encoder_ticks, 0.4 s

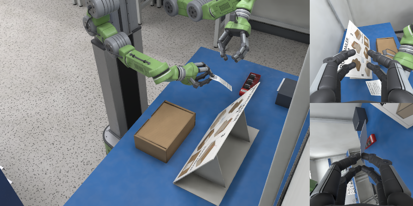R joints 7 -32 97 37 95 -102 137, 539 -29 190, 29 86 -42, -14 -39 -91, 0, tips 18 -6 146, 18 6 146, -18 6 147, -18 -6 146. L joints -8 28 64 38 84 -117 73, 652 -60 361, 28 -75 -60, -96 -21 -19, 28, tips 19 22 147, 18 -22 147, -18 -22 147, -18 22 147. Torso joints 763. Base. Camera 1218 -984 1180, -52 48 -71, 71 70 -5
2128,1689,3149,2465,3129,889,3610,0,18,-6,146,18,6,146,-18,6,147,-18,-6,146,1959,2371,2775,2479,3008,715,2878,28,19,22,147,18,-22,147,-18,-22,147,-18,22,147,763,0,0,2048

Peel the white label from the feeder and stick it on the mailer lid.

2289,1691,3146,2480,3194,786,3642,0,18,-1,144,18,0,143,-18,-4,142,-18,3,142,1959,2371,2775,2479,3007,715,2878,27,19,22,147,18,-22,147,-18,-22,147,-18,22,147,763,0,0,2048
